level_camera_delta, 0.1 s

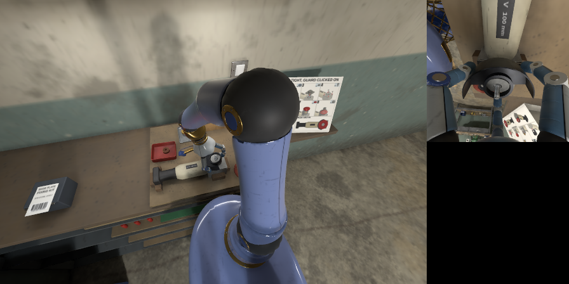R -8 595 374, 27 96 2, 20 -8 98, 88, tips 0 -52 146, 46 26 146, -44 25 146. Base. Head -14 52. Camera 697, 0 78 62, 100 0 0

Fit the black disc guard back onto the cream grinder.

R501494500499503514485t500516498i478488496m522488496 B500500500 E499500
